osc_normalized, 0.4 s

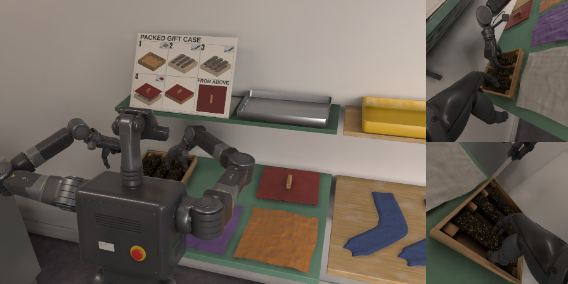R 595 104 790, 16 -1 -99, -8 100 -3, 47, tips 15 15 125, 24 76 125, 6 77 126, -10 42 58, -22 41 53. L 441 299 892, 9 -1 -100, -70 71 -7, 62, tips 15 -8 125, 24 -84 126, 6 -85 126, -10 -41 66, -21 -39 60. Base. Camera -766 -547 1788, 82 29 -50, 31 -95 -5

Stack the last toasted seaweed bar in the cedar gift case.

[0.055, 0.005, -0.001, 0.000, 0.000, 0.000, 0.01, 0.000, 0.000, 0.000, 0.000, 0.000, 0.000, 0.000, 0.000, 0.000, 0.000, 0.000, 0.000, 0.000, 0.000, 0.000, 0.000, 0.000, 0.000, 0.000, 0.000, 0.000, -0.28, 0.000, 0.000, 0.000, 0.000, 0.000, 0.000, 0.000, 0.000, 0.000, 0.000, 0.000, 0.000, 0.000, 0.000, 0.000, 0.000, 0.000, 0.000]
